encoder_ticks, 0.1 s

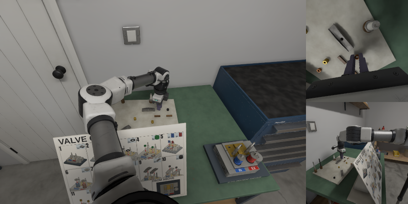R joints -24 93 107 76 -97 -74 -110, 833 -128 35, 0 0 -100, 87 -50 0, 13. Torso joints 684. Base. Camera 251 -11 658, 71 -10 -70, -13 -99 0
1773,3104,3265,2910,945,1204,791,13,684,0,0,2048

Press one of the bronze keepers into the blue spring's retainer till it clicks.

1763,3140,3236,2929,922,1170,790,0,683,0,0,2048
